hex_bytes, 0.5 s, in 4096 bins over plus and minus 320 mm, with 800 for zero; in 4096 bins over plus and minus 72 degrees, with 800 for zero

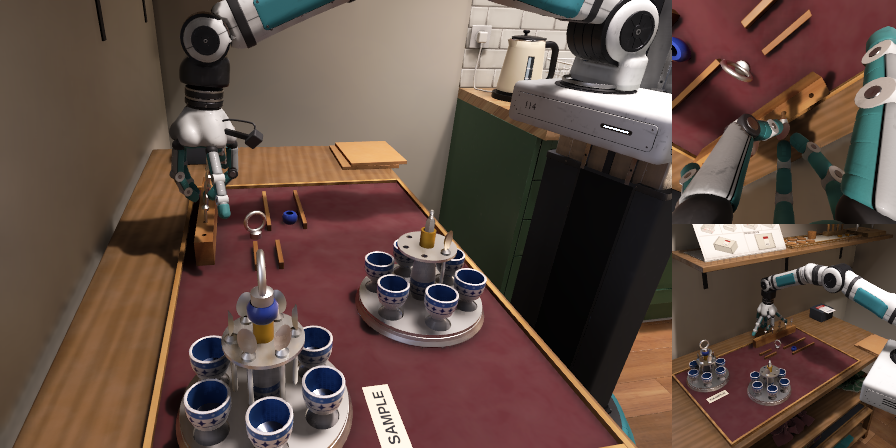R -220 321 746, -10 99 -2, -97 -10 -21, 15, tips 0 -16 146, 112 -37 129, 9 13 146, -9 13 147, -113 -36 129. Base. Camera 431, 2 45 89, 100 -4 0

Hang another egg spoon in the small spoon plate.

80A7FB802800800800EAC80080A7FD7F98048077FD7F77FD80E7F57FC800800800800800800
